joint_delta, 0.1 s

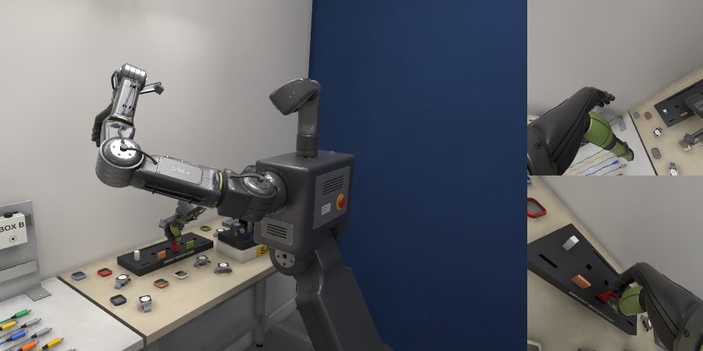R joints 76 -2 -97 79 -148 93 -95, 528 59 75, 11 -26 -96, 99 -5 13, 1, tips 14 38 124, 23 54 125, 6 54 125, -10 43 56, -22 42 51. L joints 117 53 -73 92 84 -99 37, 498 291 462, 0 0 -100, -100 0 0, 96, tips 15 12 123, 21 -106 124, 4 -106 125, -13 -107 122, -28 -104 102. Torso joints 474. Base. Camera -532 947 657, 58 -78 -23, -80 -60 3

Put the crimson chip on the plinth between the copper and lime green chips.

R493510497513488491517499t500510496i499496499m500496498r500500500l501499501 B500500500
